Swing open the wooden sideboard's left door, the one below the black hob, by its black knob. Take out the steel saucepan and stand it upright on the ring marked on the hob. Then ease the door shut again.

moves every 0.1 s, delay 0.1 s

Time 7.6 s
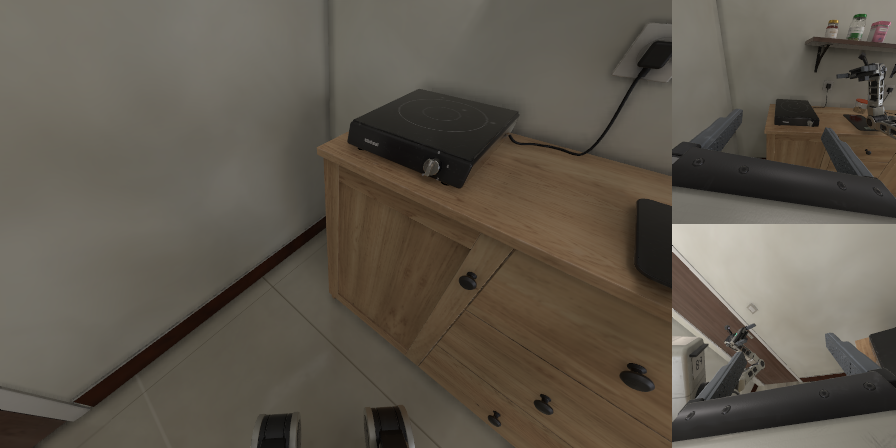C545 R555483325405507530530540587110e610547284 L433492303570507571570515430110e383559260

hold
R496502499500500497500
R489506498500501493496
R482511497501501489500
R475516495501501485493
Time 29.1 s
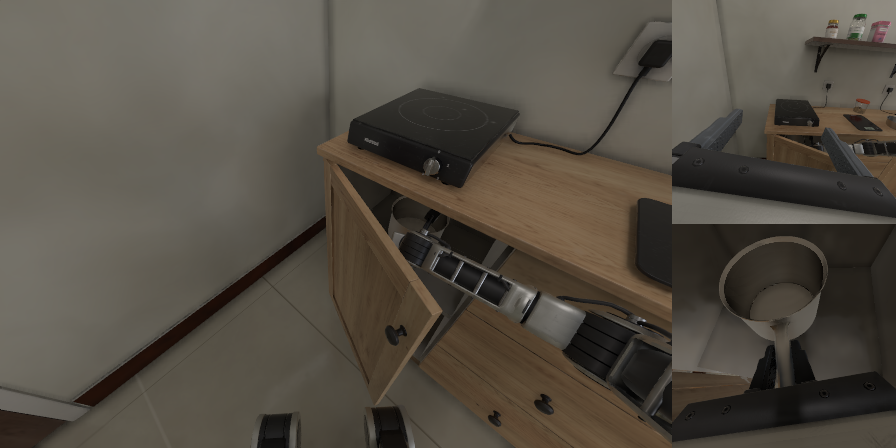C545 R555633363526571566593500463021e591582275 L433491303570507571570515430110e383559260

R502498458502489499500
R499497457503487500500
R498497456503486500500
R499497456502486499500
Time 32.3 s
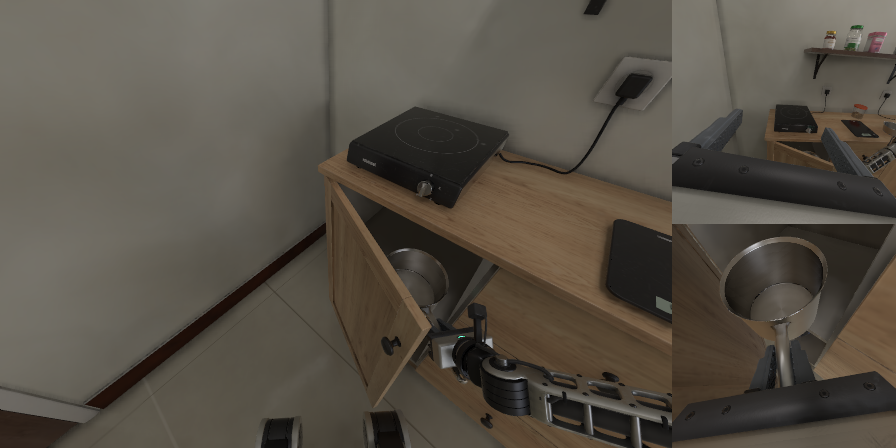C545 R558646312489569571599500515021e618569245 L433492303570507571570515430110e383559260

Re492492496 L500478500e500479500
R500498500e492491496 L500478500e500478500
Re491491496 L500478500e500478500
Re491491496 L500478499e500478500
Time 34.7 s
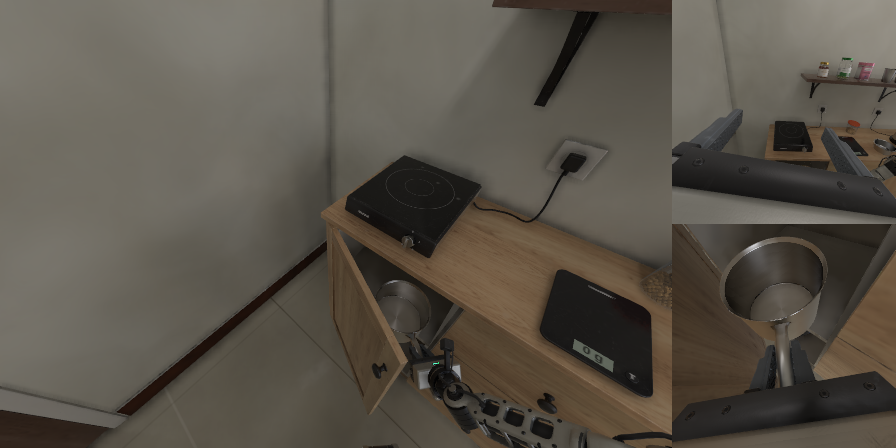C545 R558688312489569571599500515021e595592243 L433492303570507571570515430110e383559260

R502495494502496501500
R503495489501494501500
R505494486501493500500
R505491483501491500500e515489491
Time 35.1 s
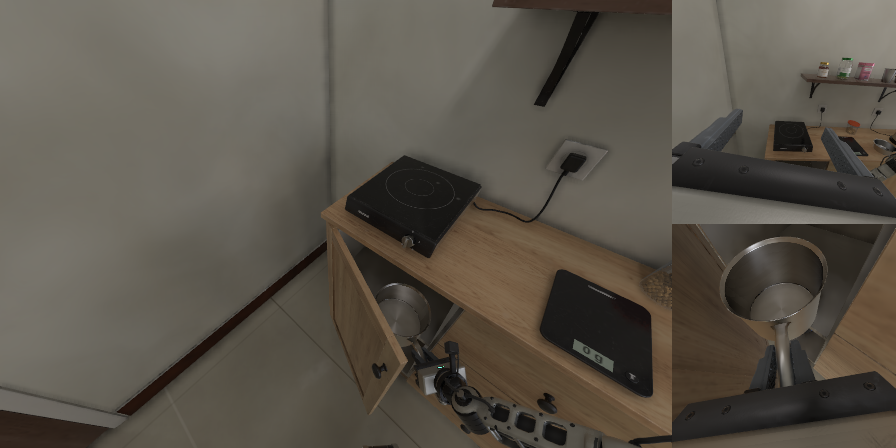C545 R559687310485570570598501520021e598590242 L433491303570507571570515430110e383559260

R506488480502489500500e517486490
R507487478502489500500e519484490
R508486479502490500500e519483491
R509485481502491500500e518482493
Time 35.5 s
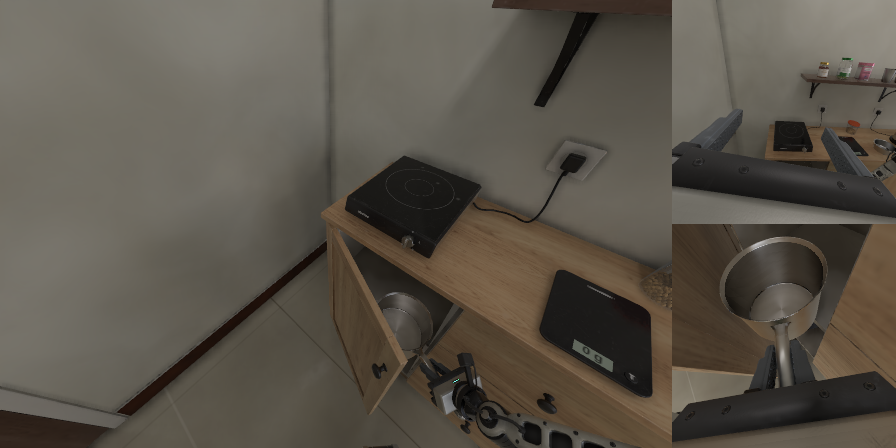C545 R562683299473571565592501538021e605584239 L433492303570507571570515430110e383559260

R509484484502492500500e517482496
R509485485502493501500e515483498
R508486487502493501500e514483499
R508486487502494501500
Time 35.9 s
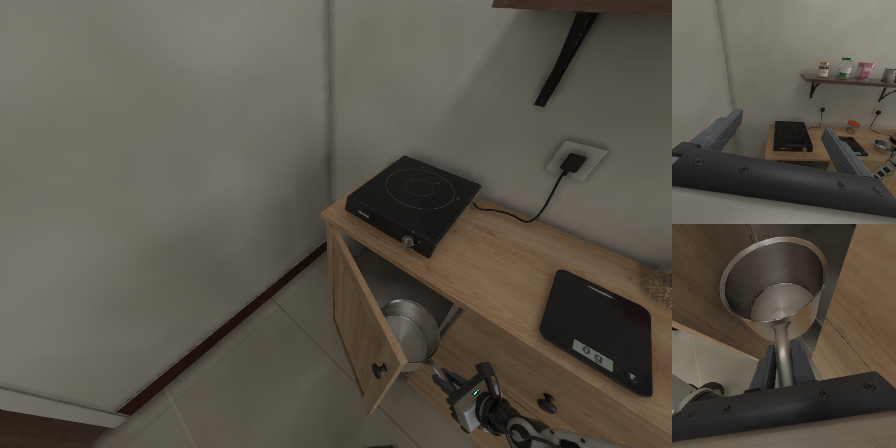C545 R567678292464571561587501550021e613576237 L433492303570507571570515430110e383559260

R508486488502495501500
R508486489502495501500
R508486489502495500500
R509485490503495501500
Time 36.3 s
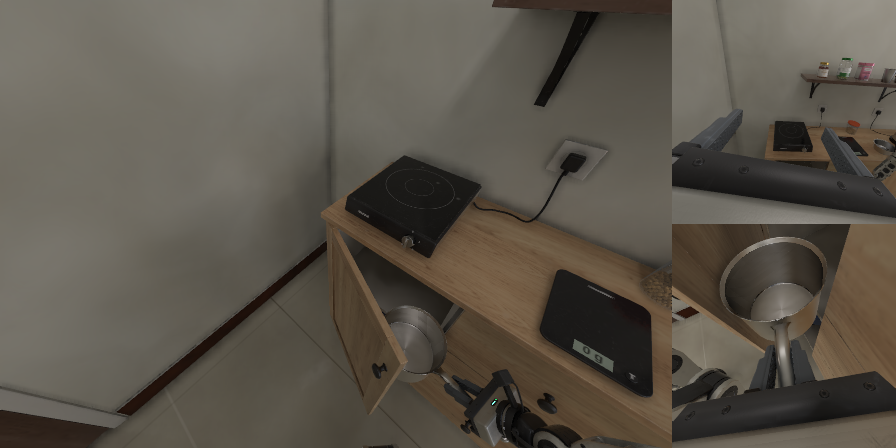C545 R570672287459571557582501557021e618569237 L433491303570507571570515430110e383559260

R509485489502495501500
R509485490502496501500
R509485490502496501500
R509485490502496501500
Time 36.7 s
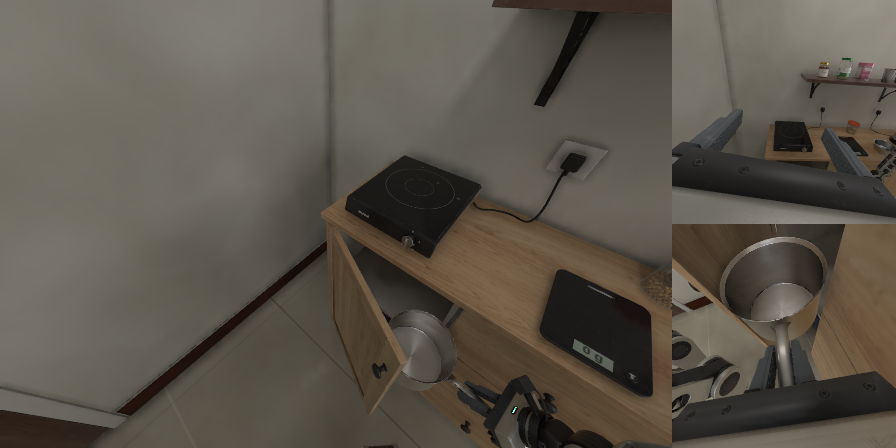C545 R575667282455571554578500563021e622561238 L433491303570507571570515430110e383559260

R509484491502497501500
R509484490502497501500
R509483490502496502500
R511482491502496502500
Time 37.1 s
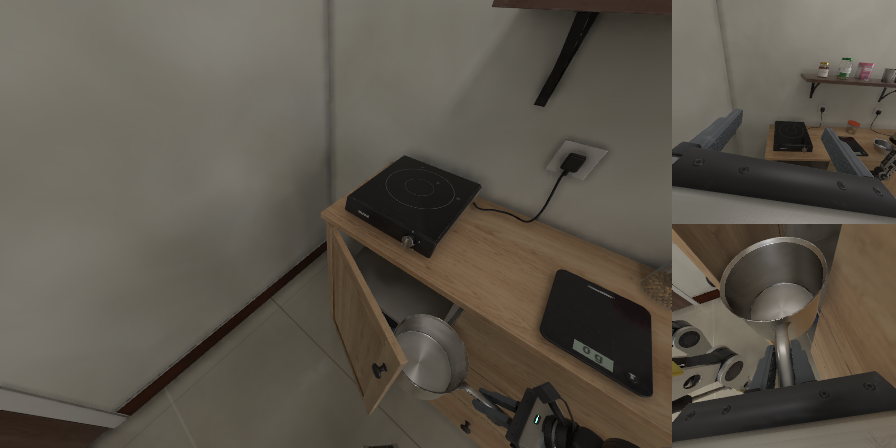C545 R578661278453571552574500567021e625554239 L433491303570507571570515430110e383559260

R511481491502497501500
R512479489502497501500
R512476488502496501500
R511474489501495501500
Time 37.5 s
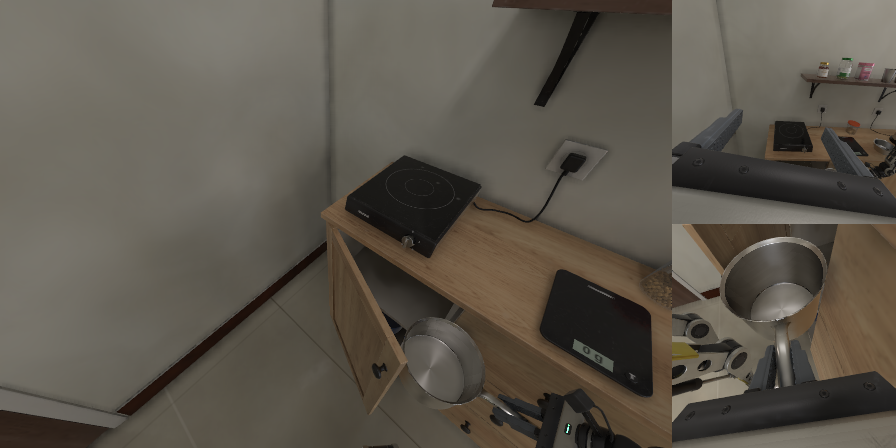C545 R584652273450571549570500572021e628544240 L433491303570507571570515430110e383559260

R510474490501495502500
R507477492502496502500
R504482494502497502500
R502490498
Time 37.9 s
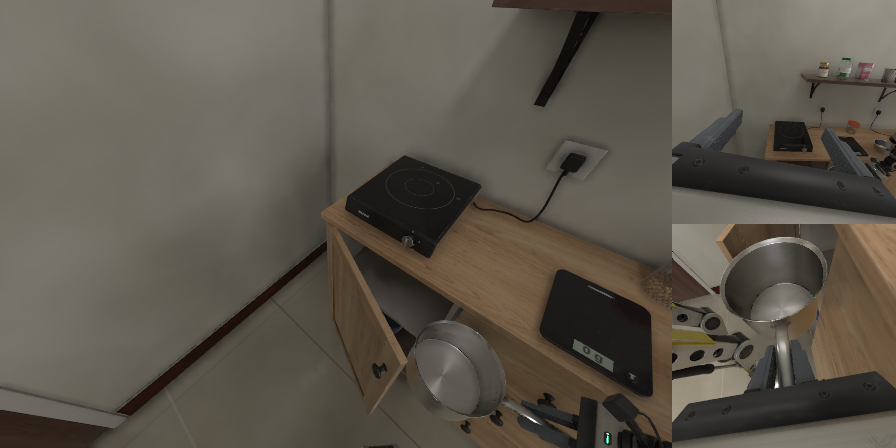C545 R588643269446571545565500576021e630533241 L433491303570507571570515430110e383559260

hold
R500498501
hold
R500498500501500502500
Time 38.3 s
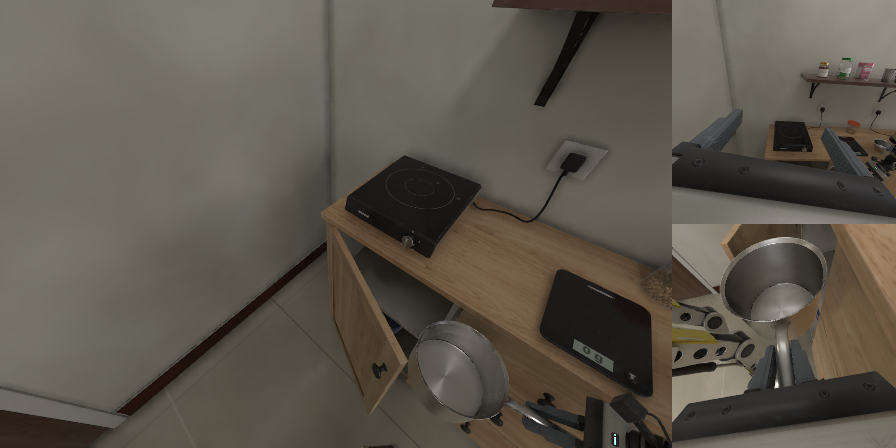C545 R588641268446571544564500577021e630531241 L433491303570507571570515430110e383559260

R500498500
R500493500501499503500
R501486499501498504500
R504477499500496504500 L499500500
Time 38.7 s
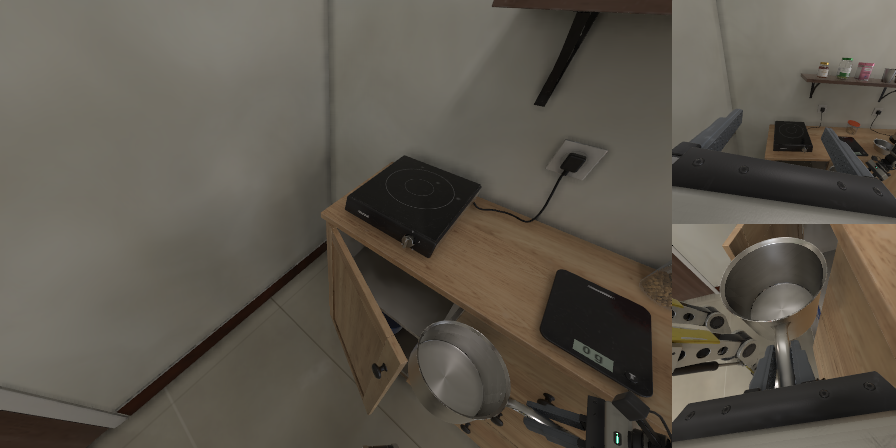C545 R589640268444571543563502578021e630530241 L433491303570507571570515430110e383559260

R506469500500494504500
R507463503501493503500
R506460505502494502500
R504459508502494502500
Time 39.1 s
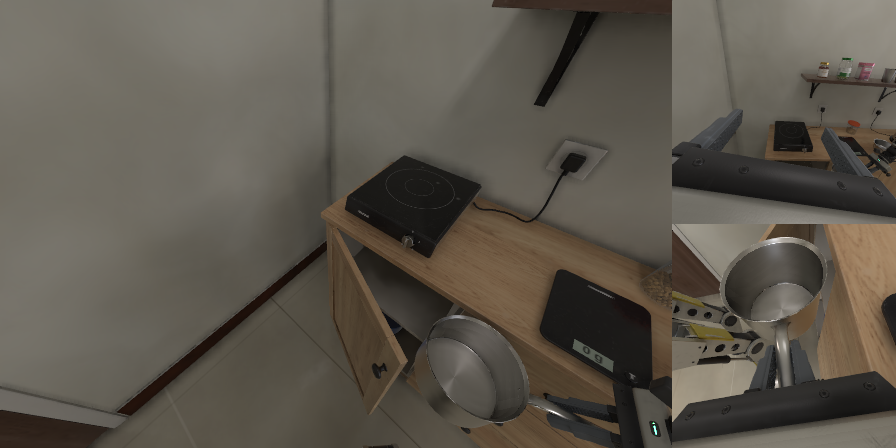C545 R592626269439571536555505584021e628517243 L433491303570507572570515430110e383559260

R499460510502495502500
R493462513502496502500 L500500500
R487465517502497502500
R482468521501497502500
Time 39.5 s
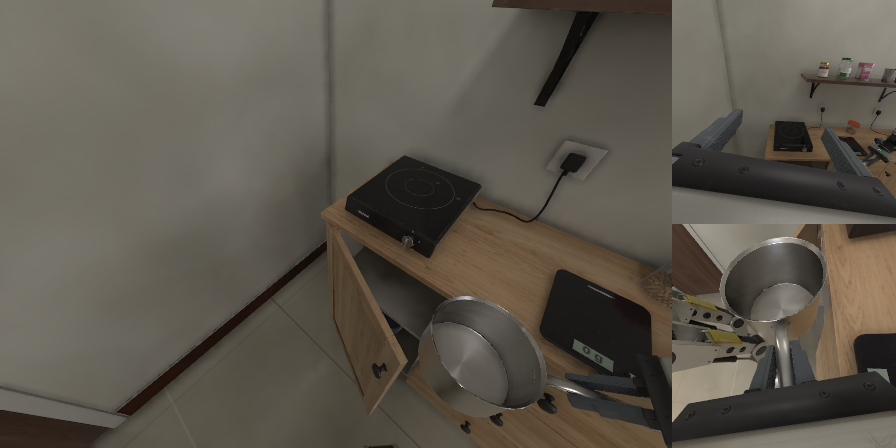C545 R590610273437571532549504587021e623501247 L433491303570507572570515430110e383559260

R477471524
R473473526502498503500
R471473529
R470473531
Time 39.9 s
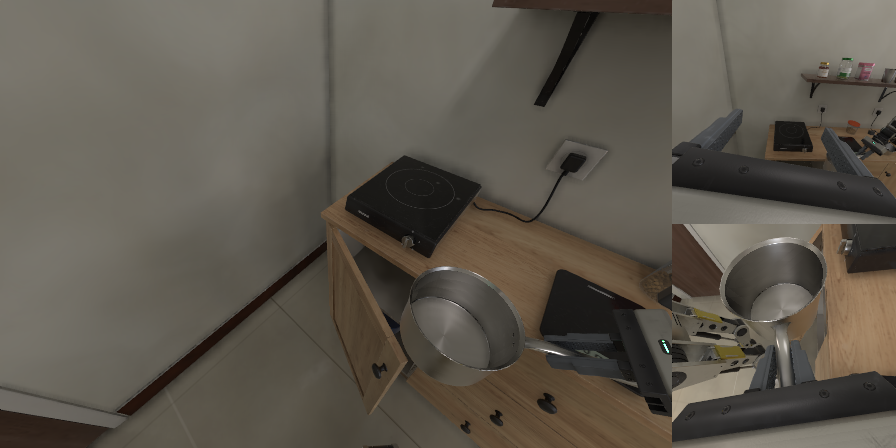C545 R580598284436571530546504589021e617490250 L433491303570507572570515430110e383559260

R468473533501501503500
R467473536501504503500
R467472538502506503500
R473473542502509503500e492493506
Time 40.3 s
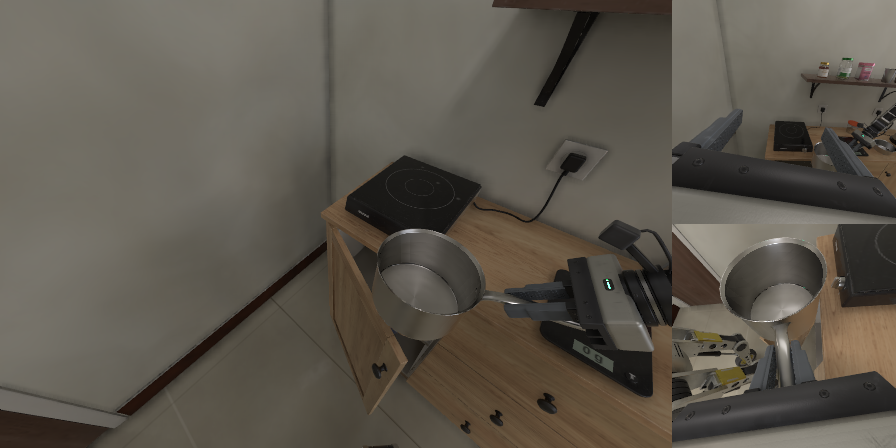C545 R566587299438572532550504587021e611482254 L433491303570507572570515430110e383559260

R481476548502513503500e495497508
R490480553502516503500e499503510
R498484556502518503500e501507513
R504486557502519503500e501509515
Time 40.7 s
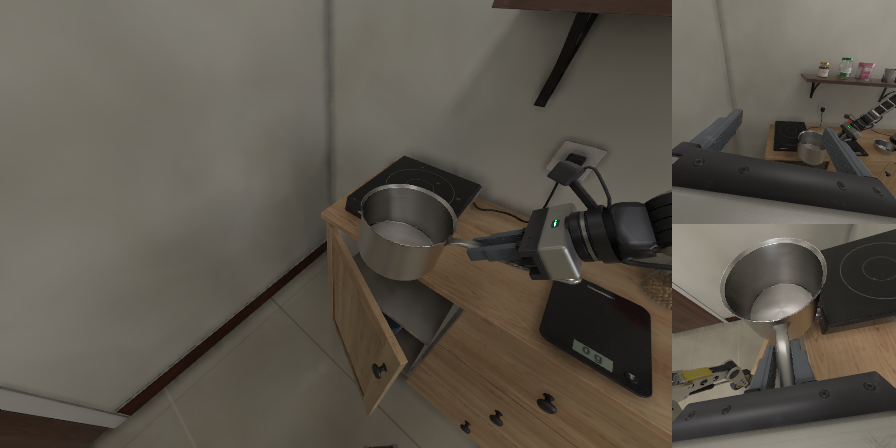C545 R558579317445571543564504577021e607480258 L433492303570507572570515430110e383559260

R507487555501519502500e502511515
R509489553502519502500
R511491551503519502500e512524513
R515495549503519502500e505523519
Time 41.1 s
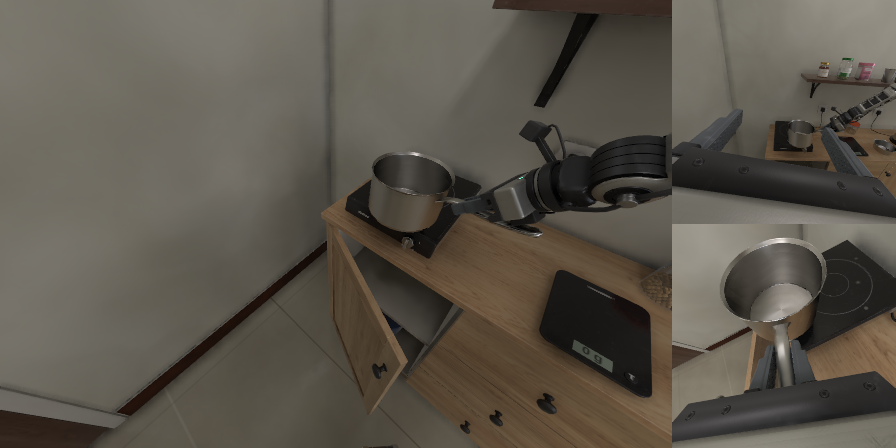C545 R560575342461572558585504552021e609486265 L433492303570507571570515430110e383559260

R516498556503521502500e502527526
R519502553503517501500e502527524
R522507543503511501500e495519523
R520509536503506501500e492515522
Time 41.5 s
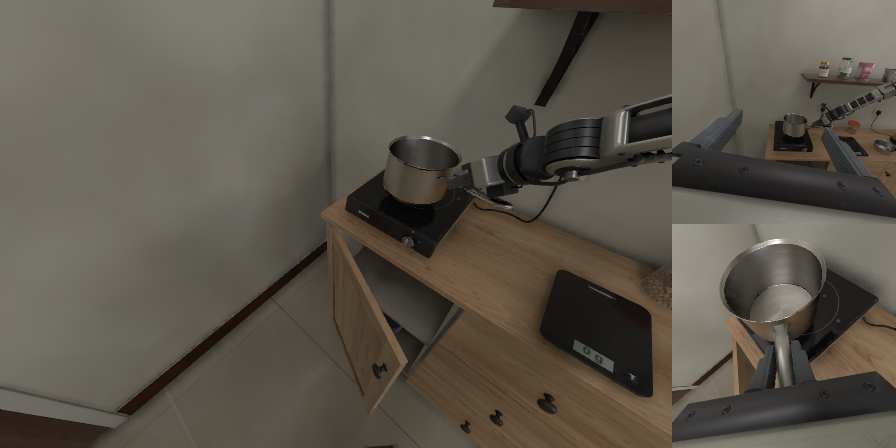C545 R565577361476572565595505531021e607493275 L433492303570507571570515430110e383559260

R515515528503503501500e497520518
R512516518503502500500e505524511
R509514508e512525503
R505507503e514520498
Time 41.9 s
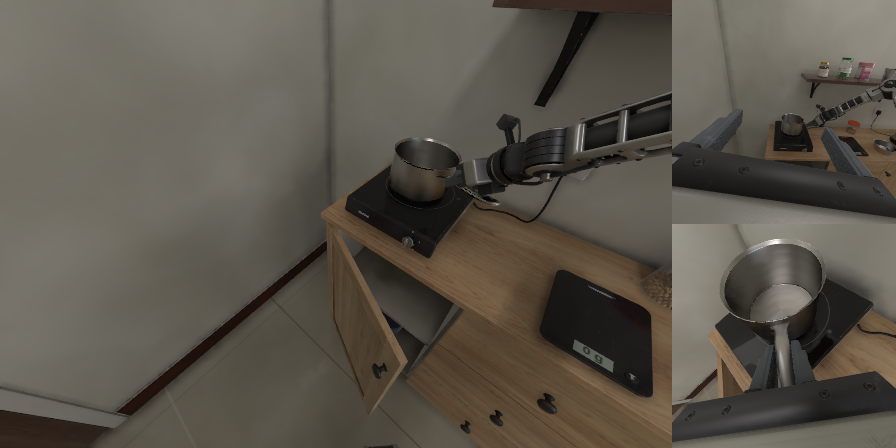C545 R571585373480572567597505524021e602498285 L433492303570507571570515430110e383559260

Re512514496
Re507508497
Re506506497
Re506506497
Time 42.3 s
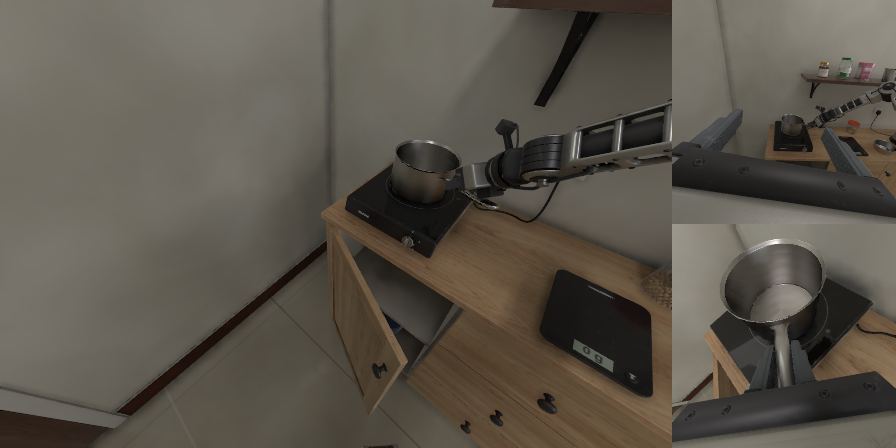C545 R572587374480571567597504524021e604502285 L433491303570507571570515430110e383559260

R501497500502500500500
hold
R500498501
R500500501
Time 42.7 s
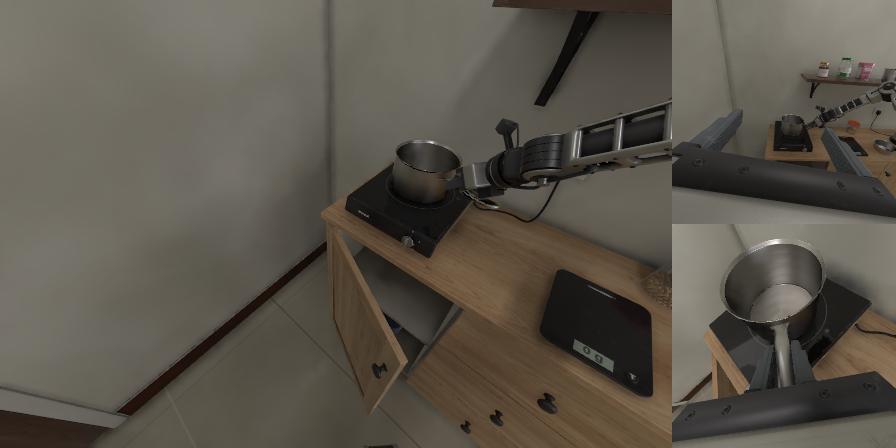C545 R572587374480571567597504524021e604501285 L433491303570507571570515430110e383559260

R500501500
R500501499
R500502500
R500503500
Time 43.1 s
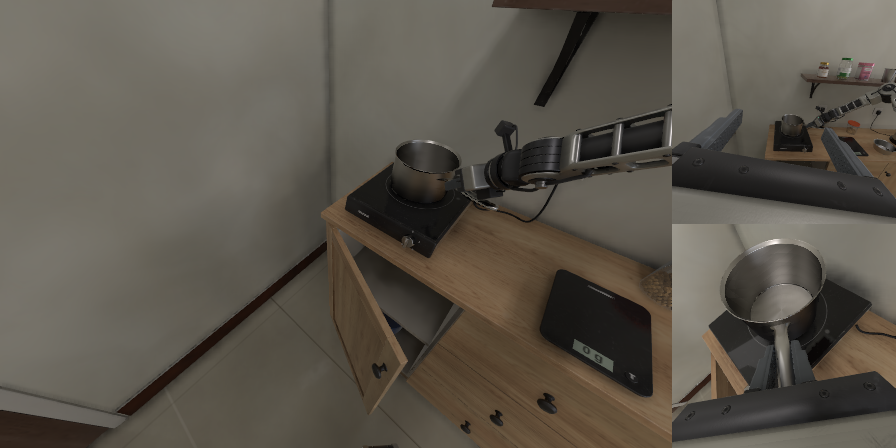C545 R572587374481570568597503524021e606503285 L433491303570507571570515430110e383559260

R500499500501500501500
hold
hold
hold
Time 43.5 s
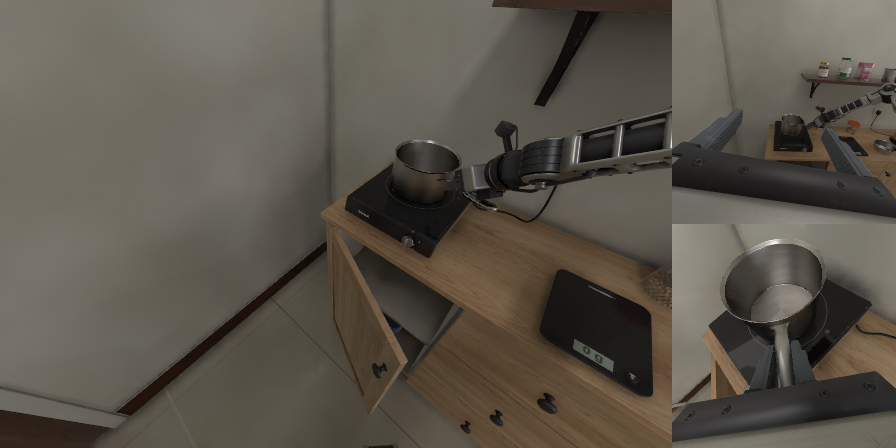C545 R572587374481570568597503525021e606504285 L433491303570507571570515430110e383559260

hold
hold
R500499499502500501500
hold
hold
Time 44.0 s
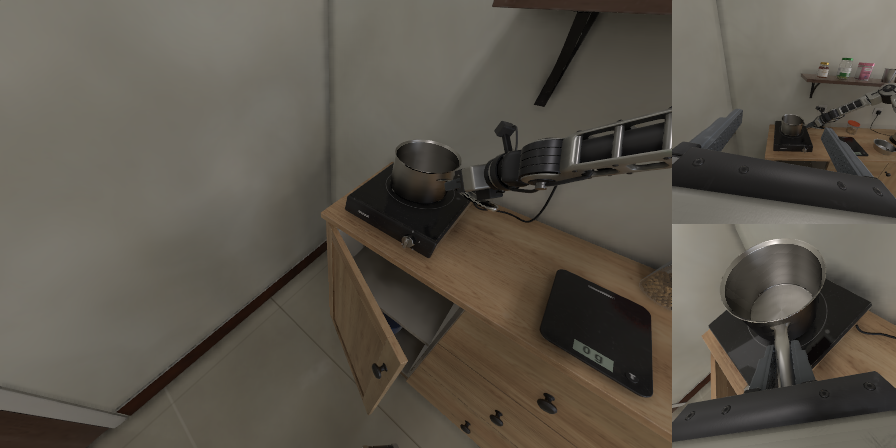C545 R572587374481570569597503524021e607505284 L433491303570507571570515430110e383559260

hold
hold
R500499501499500500534
hold
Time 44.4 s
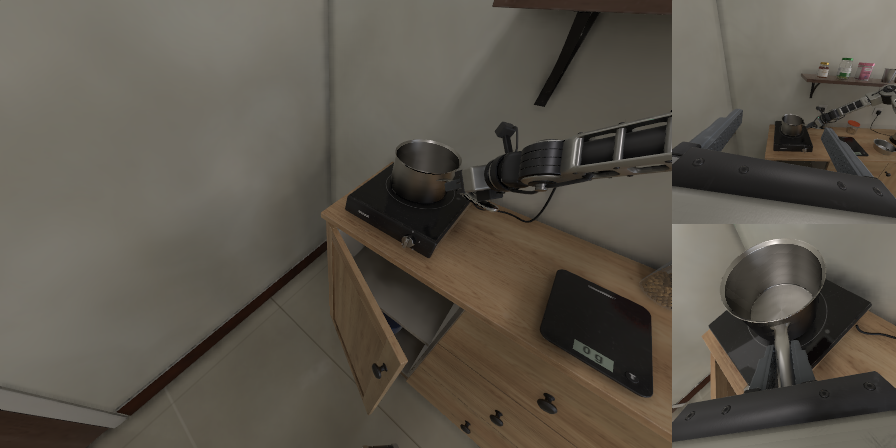C545 R572587374481570569597503524021e607505284 L433491303570507571570515430110e383559260

hold
hold
hold
hold
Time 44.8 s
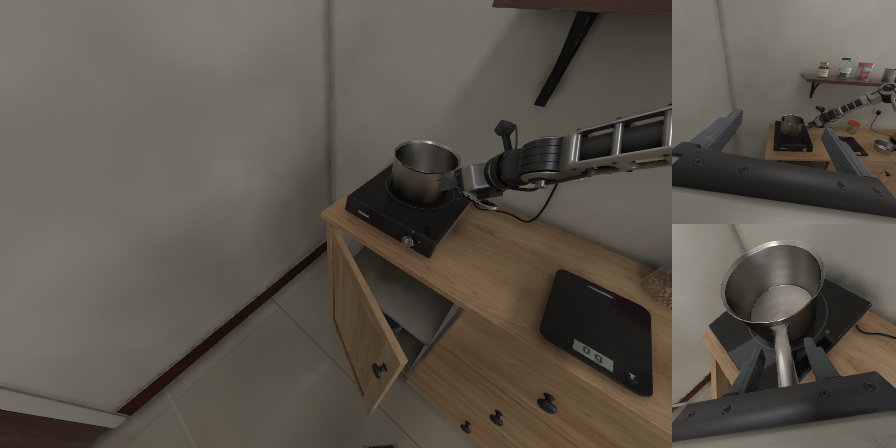C545 R572587374481571568597503524055e606503285 L433491303570507571570515430110e383559260

R501492498499500500500
R502481496
R502472494
R504470490500499500500
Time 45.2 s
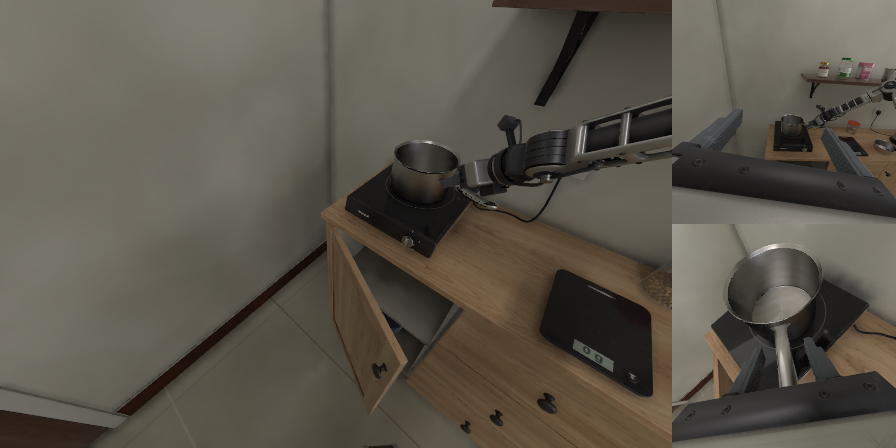C545 R572585373481571567597503524055e603498284 L433491303570507571570515430110e383559260

R507473481502494499500
R510478470505489499503
R513484456506487498500
R513488447506486497505
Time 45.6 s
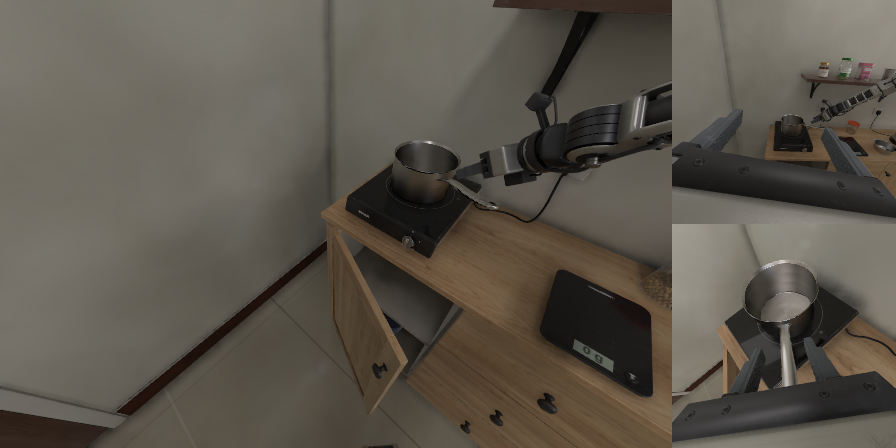C545 R575572364475569568595501533055e603486274 L433491303570507571570515430110e383559260

R510495442506487496500
R508505441505488495500
R503517443503489494500
R497528447502490494500
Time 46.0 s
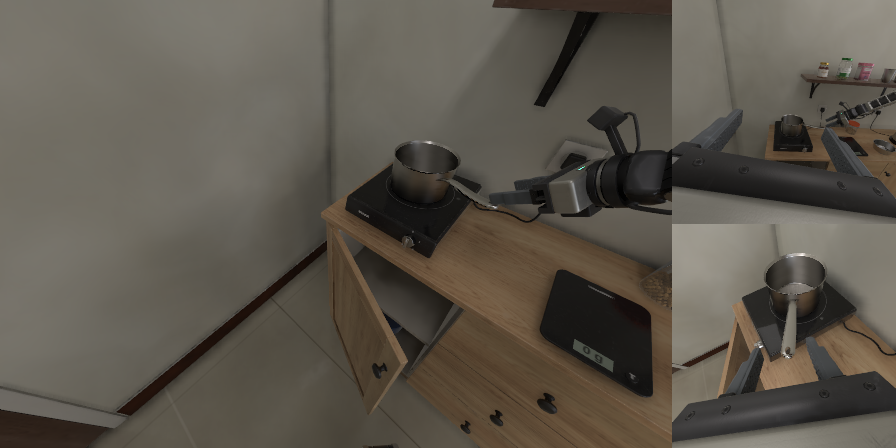C545 R580569340466564569586492550060e616487250 L433491303570507571570515430110e383559261

R488538454500490493500
R481545460498490492500
R473549470496491493500
R465549478495491494500
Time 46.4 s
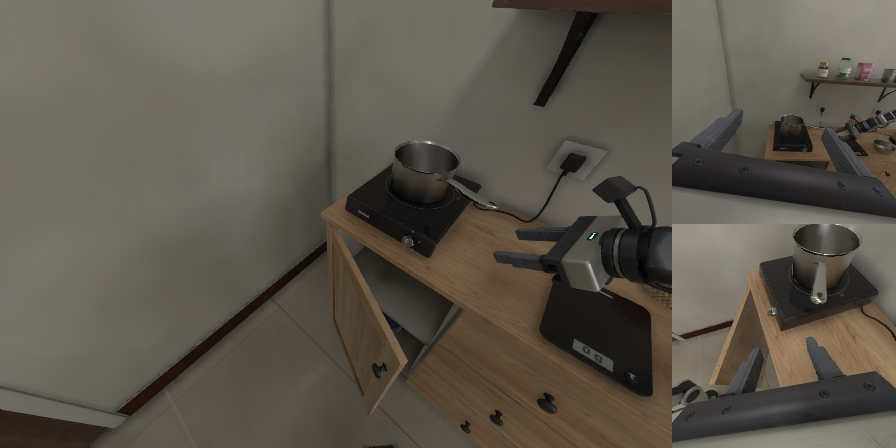C545 R577582321463566565578484560060e625503235 L433491303570507571570515430110e383559261

R458547484494490494500
R454542488494490494500
R450537488493488493500
R447532486492486491500
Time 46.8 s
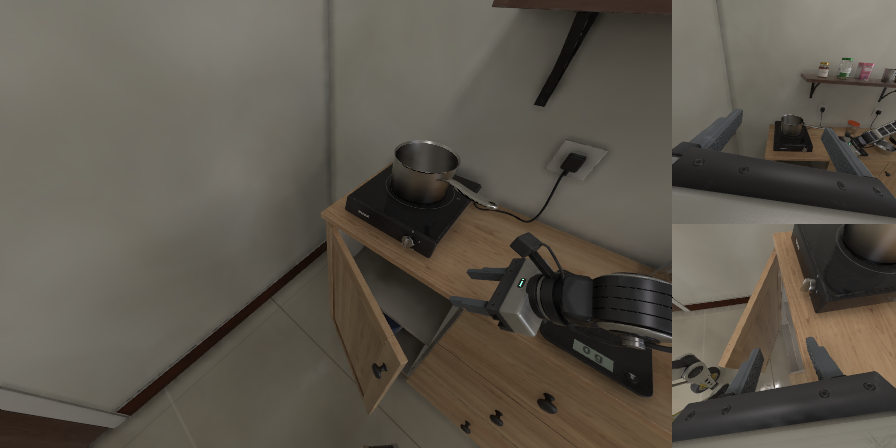C545 R558605312461575553565482574060e629529243 L433491303570507571570515430110e383559260

R447526484490483490500
R450522484489482489500
R455519483489481487500e464549540
R460517483489481486500e460539542
